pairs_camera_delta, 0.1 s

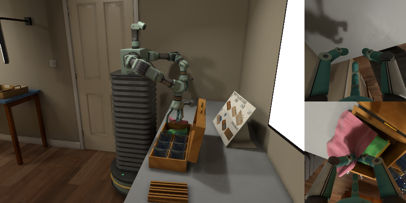R 175 131 1458, 2 95 32, -30 31 -90, 44, tips 0 -7 145, 5 8 144, -63 36 147. L 300 -113 2023, 1 96 29, -5 29 -95, 40, tips 0 28 147, 24 -14 147, -24 -14 146. Base. Camera 670, -1 -96 -29

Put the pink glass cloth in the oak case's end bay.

R: position x=-5 y=+17 z=-23 rotation rx=+4.2 ry=+0.3 rz=-1.1 grip=-15 thumb thumb_x=+0 thumb_y=+9 thumb_z=-5 index index_x=-7 index_y=-10 index_z=-5 middle middle_x=+1 middle_y=-1 middle_z=+0 | L: position x=+0 y=+0 z=+0 rotation rx=-0.1 ry=+0.0 rz=+0.0 grip=-1 thumb thumb_x=+0 thumb_y=+0 thumb_z=+0 index index_x=+0 index_y=+0 index_z=+0 middle middle_x=+0 middle_y=+0 middle_z=+0 | base forward=+0 left=+0 turn_left=+0.0
